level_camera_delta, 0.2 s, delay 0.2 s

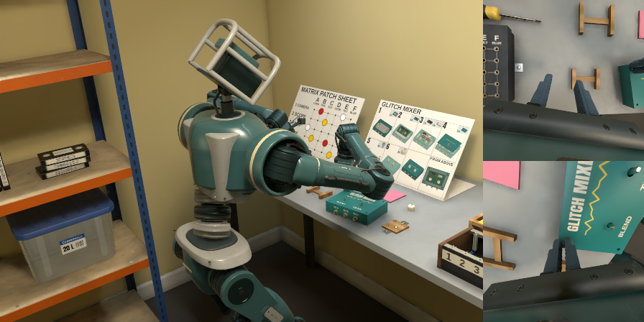R 311 772 1611, -2 100 3, -45 2 -89, 8. L 171 714 1749, 43 89 17, 37 0 -93, 40. Base. Camera 828, -3 37 93, 100 9 0

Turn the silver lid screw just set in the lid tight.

R500499501499560501515 L500500500500500500500 B500500500
